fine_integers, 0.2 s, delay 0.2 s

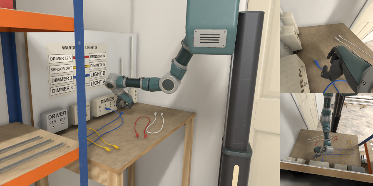R 510 -362 48, 31 -28 -91, -83 -54 -12, 15, tips 17 26 106, 17 68 108, 6 44 74, -10 40 66, -21 39 59. Base. Camera 19 924 442, 28 -94 -21, -96 -29 2
50959,-36168,4768,25940,-14587,6445,1482,1721,2629,10604,1728,6837,10787,619,4385,7416,-991,3986,6591,-2134,3929,5941,0,0,0

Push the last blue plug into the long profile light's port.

51331,-36604,4401,25882,-14575,6496,1454,1714,2611,10604,1727,6813,10710,617,4391,7422,-993,3984,6594,-2108,3940,5944,-13,4,-2
